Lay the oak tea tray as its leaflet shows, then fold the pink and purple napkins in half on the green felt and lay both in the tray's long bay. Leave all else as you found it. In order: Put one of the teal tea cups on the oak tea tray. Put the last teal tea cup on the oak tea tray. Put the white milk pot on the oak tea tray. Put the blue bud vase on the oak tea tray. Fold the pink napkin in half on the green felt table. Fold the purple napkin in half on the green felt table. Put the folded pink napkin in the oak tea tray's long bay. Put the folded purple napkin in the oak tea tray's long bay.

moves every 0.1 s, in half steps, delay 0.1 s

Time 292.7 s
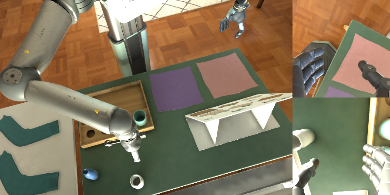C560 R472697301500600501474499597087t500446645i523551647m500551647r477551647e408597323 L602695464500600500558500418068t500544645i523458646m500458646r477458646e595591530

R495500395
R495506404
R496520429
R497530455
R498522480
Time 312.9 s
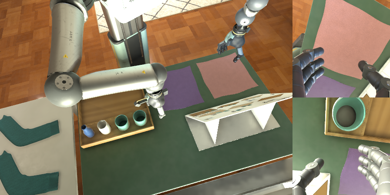C560 R499703353500600501456499590069t500456645i523542647m500543646r477541647e437602320 L593699425500600500556500417068t500544645i523458646m500458646r477458646e615588485

R596496541498494499500e619486523 L490500467
R594496545500494500500e609490530 L490500467
R592496549500494500500 L489502469500502500500
R591494552498492499500 L490502472
R587494557498492499500 L492500477
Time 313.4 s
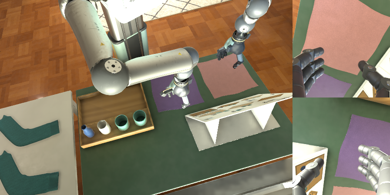C560 R525702365500600500450499587069t500456645i523542647m500543646r477541647e467600327 L591700416500600500556500417068t500544645i523458646m500458646r477458646e616588474

R583494560501494498500e587502555 L492500479
R573494558501494498500e581480555 L493500482
R562494548499494497500e571478552 L493498482
R545494537498496499500 L493498482
R522496520
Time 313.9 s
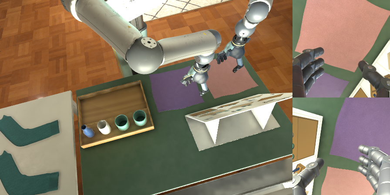C560 R546701380500600500445500583069t500456645i523542647m500543646r477541647e490598341 L590701410499600500556500417068t500544645i523458646m500458646r477458646e616589467

L495498496
hold
hold
hold
hold
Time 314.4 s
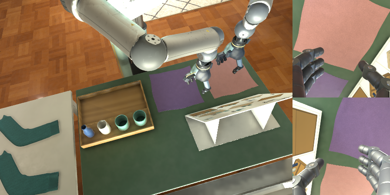C560 R548701381500600500445500583069t500456645i523542647m500543646r477541647e493598344 L589701409500600500556500417068t500544645i523458646m500458646r477458646e616589466

B499503498
B496510493
B493520486
B489530478
L502500505 B486540471
